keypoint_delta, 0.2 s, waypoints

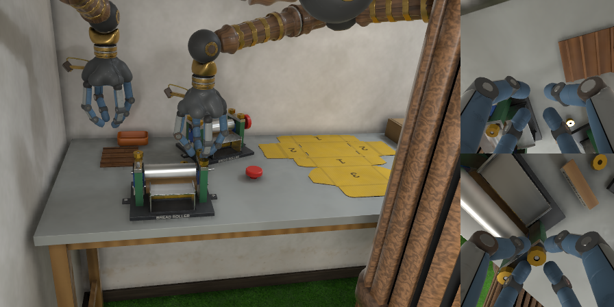R -53 454 1011, 0 100 1, 95 0 31, 33, tips 0 -26 179, 27 0 179, 0 27 178, -26 0 179. L -319 405 1077, 0 100 1, -66 -1 75, 34, tips 0 26 178, 27 0 179, 0 -27 178, -26 0 179. Base. Camera 594, 3 41 91, 100 -6 0

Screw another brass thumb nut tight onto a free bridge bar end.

R500500500508500503492500497t500505500i496500500m500496500r505500500 L500500500497500503503500497t500500500i500501500m500500500r500499500 B500500500
